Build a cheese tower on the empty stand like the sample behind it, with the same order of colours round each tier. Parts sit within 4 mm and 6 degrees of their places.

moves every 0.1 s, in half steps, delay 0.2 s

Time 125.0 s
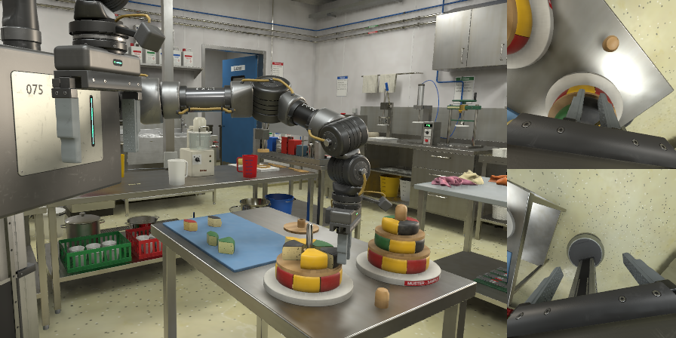C509 R452519382500600500471500404110e428442324 L555591479500600500456500410026e512497516

hold
hold
L504480499
L506456499
L497420512500498500500
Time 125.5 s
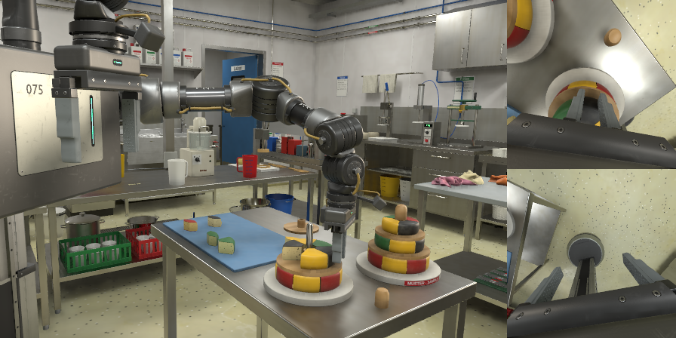C509 R452519382500600500471500404110e428442324 L553591480500600500456500410026e511497518

L480398528500494500500
L452394553500488500500e470414582
L427410574500482500540e459420604
L407432589500474502540e448434618
L400448593500468502540e441454620
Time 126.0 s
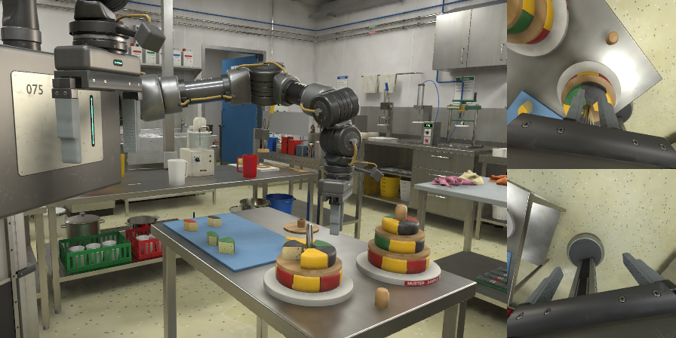C509 R452519382500600500471500404110e428442324 L550573485501600500459500409026e508484526

L395464596500462502540e436474619
L394476596502460502527e432494618
L392494595502460502500e428514615
L392508595502462502500e422526614
L391524597500462502500e415542611
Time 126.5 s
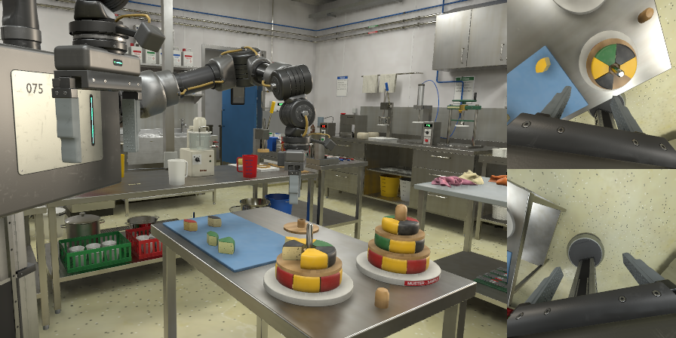C509 R452519382500600500471500404110e428442324 L526560507501600500485500401078e493474555

L394538596500466502500
L401554589500472502500
L409572581502478502500
L425594566
L442608551502494500500
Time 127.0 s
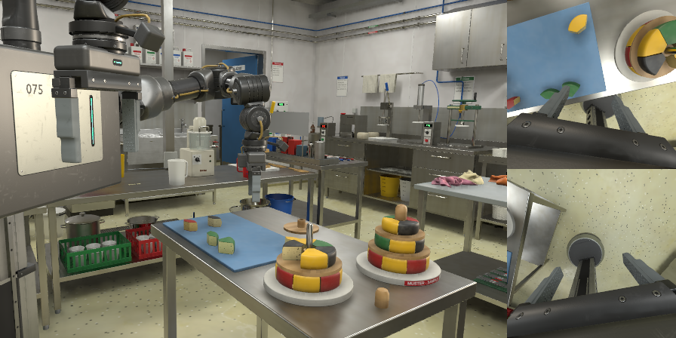C509 R452519382500600500471500404110e428442324 L500567529501600499514499401078e472485581

L464606533
L482592517
L495566505
L498542502
L500518500
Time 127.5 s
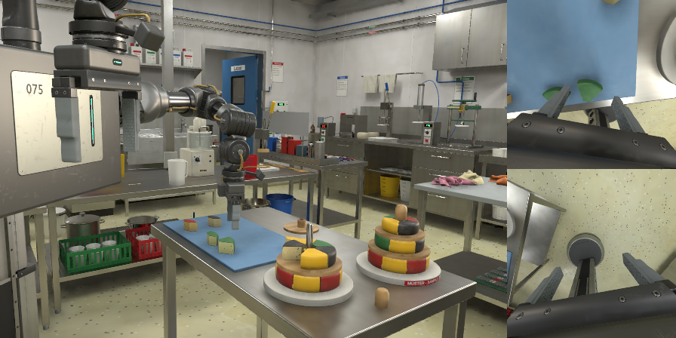C509 R452519382500600500471500404110e428442324 L487590540500600500520500402078e461499589

hold
hold
L500500500
hold
Re500500498 L500510500e500510500
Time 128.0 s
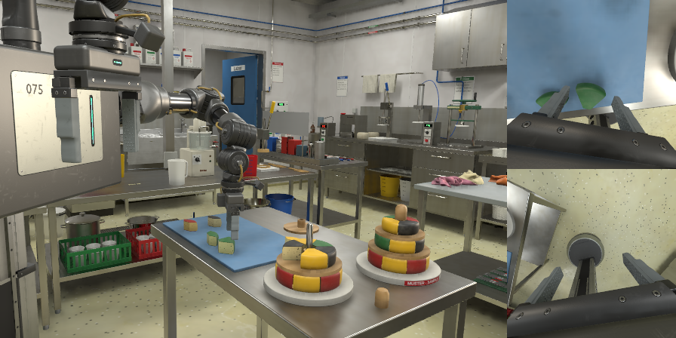C509 R452519382500600500471500404110e428442324 L487596540500600500520500402078e463501589

L498530500e502516498
L496544501500498500500e505520495
L498544500e509516496
L500532500500498500480e505516497
Le502510498
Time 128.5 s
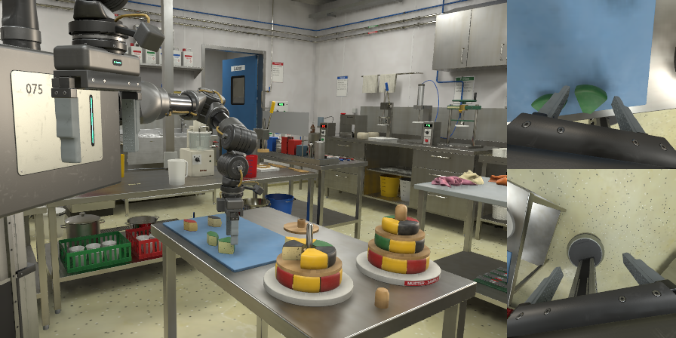C509 R452519382500600500471500404110e428442324 L487601540500600500520500402078e463503588

hold
hold
L501490496500504500500
L502472490500508500500
L511456470500526500500
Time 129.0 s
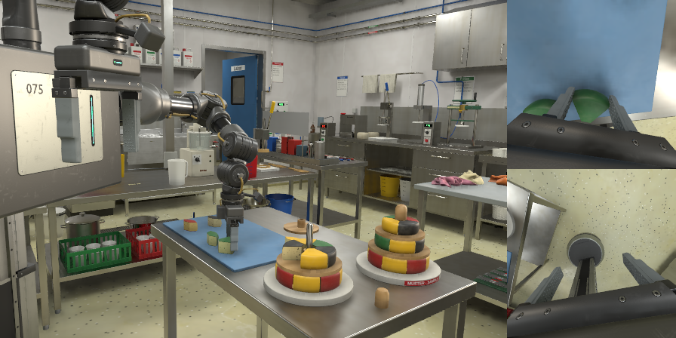C509 R452519382500600500471500404110e428442324 L487605540500600500521500402061e464505588

L521446441500552500500
L527446420500576500500
Re500500500 L531452415500590500500e580472440
L529464420500596502500e575474438
L526470426500600502500e569472435
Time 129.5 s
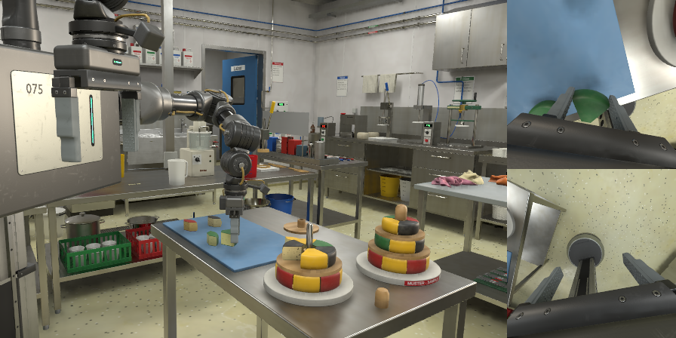C509 R452518382500600500471500404110e428442324 L490595531500600500490500401061e472502583

L523474429500598500500
L523474431498598500500
L523476431498600500500e548478439
L524476434500600500500e547464434
L524476434500600500500e544462430
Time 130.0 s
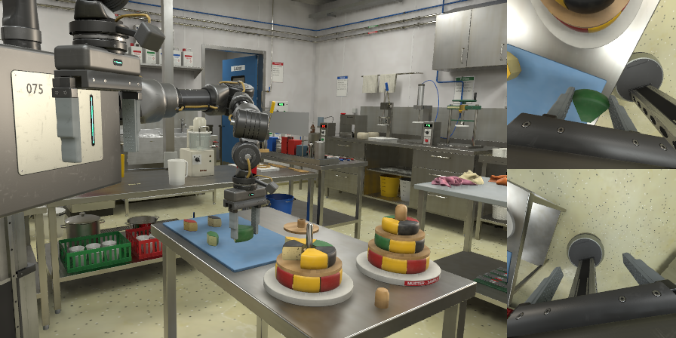C509 R452519382500600500471500404110e428442324 L497588513500600500420500441061e489496568

L525476432500600500500e539470431
L525478432500600500500e535476432
L528478428498598500500e533478431
L535476424498598500500e530476425
L542478421500596500500
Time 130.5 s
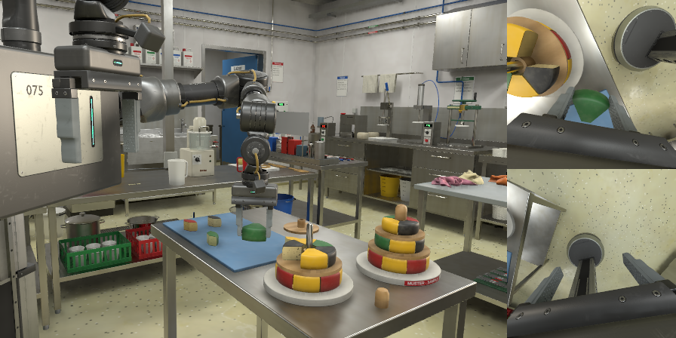C509 R452519382500600500471500404110e428442324 L503582496500600500402500521061e499489551

L552486429500580500500
L561496444500556500500
L558508467500532500500
L543512491
L525510505498504498500
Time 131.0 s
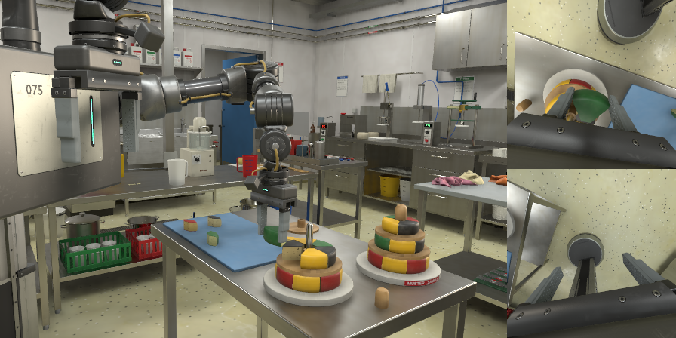C509 R452519382500600500471500404110e428442324 L515578479499600500439499579061e506485534

hold
hold
L498500500
hold
hold
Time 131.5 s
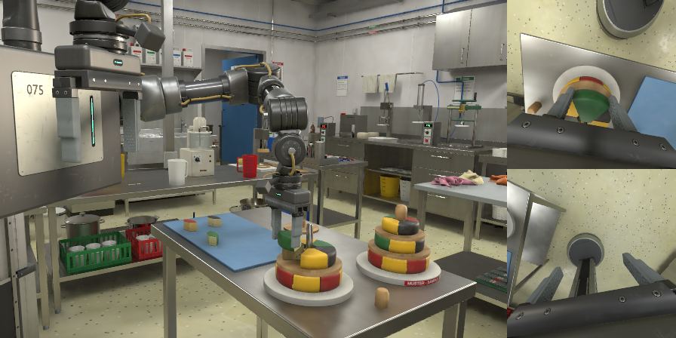C509 R452519382500600500471500404110e428442324 L521580478500600500444500583061e507487532

hold
L502518502
L503536503
L505548505
L507544504
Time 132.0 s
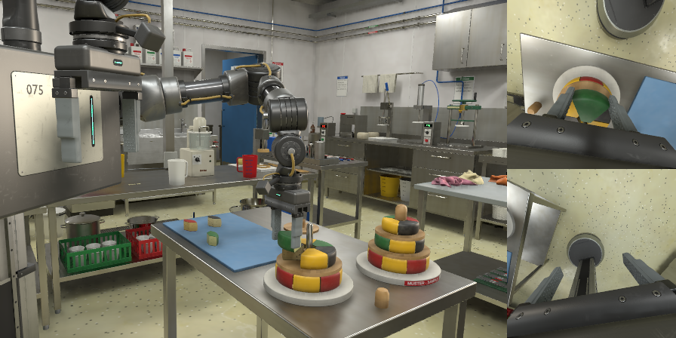C509 R452519382500600500471500404110e428442324 L521581478500600500444500583061e507487532

L505534503
L502522502500500500514
hold
hold
hold
